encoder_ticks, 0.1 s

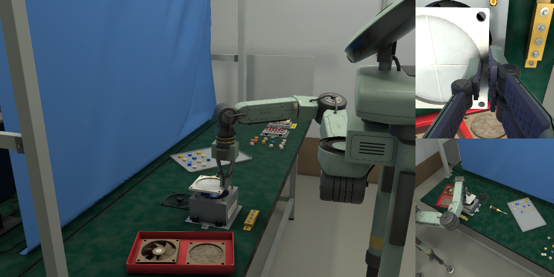R joints 87 107 -83 117 -72 88 122, 608 -179 141, 1 0 -100, -100 0 -1, 7. Torso joints 605. Base. Camera 240 1002 712, 32 -89 -31, -94 -34 -2
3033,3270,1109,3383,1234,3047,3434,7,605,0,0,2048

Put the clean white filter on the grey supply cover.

3056,3260,1093,3399,1220,3039,3431,5,605,0,0,2048
